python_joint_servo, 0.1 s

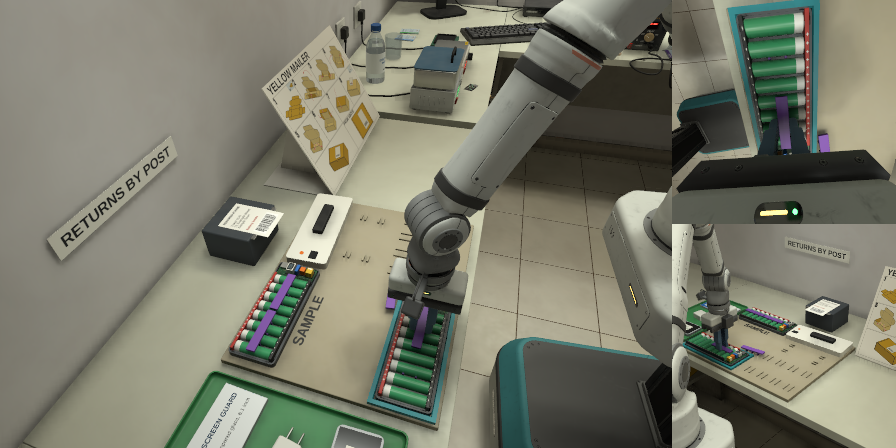R joints -26 38 112 0 30 -58, 503 218 797, 0 0 -100, 99 -11 0, 15. Torso joints 457. Base. Camera 515 664 1408, 20 -72 -66, -97 -23 -5
arm.servo_j([-0.457, 0.659, 1.955, 0.000, 0.524, -1.004])
arm.gripper.move(0.015)
torso.move(0.457)
base.move(0.000, 0.000, 0.000)

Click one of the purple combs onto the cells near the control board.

arm.servo_j([-0.458, 0.669, 1.955, 0.000, 0.515, -1.003])
arm.gripper.move(0.008)
